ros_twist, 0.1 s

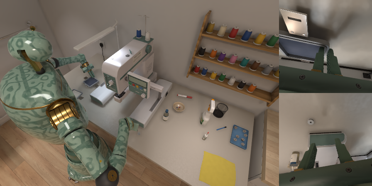R 368 -279 122, 39 28 -88, -58 82 0, 44. L 394 483 38, 13 -56 -82, 98 22 0, 9. Base. Camera 111 -714 1014, 40 54 -74, 80 -60 -1

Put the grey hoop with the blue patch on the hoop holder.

right_twist: {linear: {x: 0.000, y: 0.000, z: 0.000}, angular: {x: 0.00, y: 0.00, z: 0.00}}
right_gripper: {position: 0.044}
left_twist: {linear: {x: 0.042, y: -0.057, z: 0.130}, angular: {x: 0.00, y: 0.00, z: 0.00}}
left_gripper: {position: 0.000}
cmd_vel: {linear: {x: 0.000, y: 0.000}, angular: {z: 0.00}}
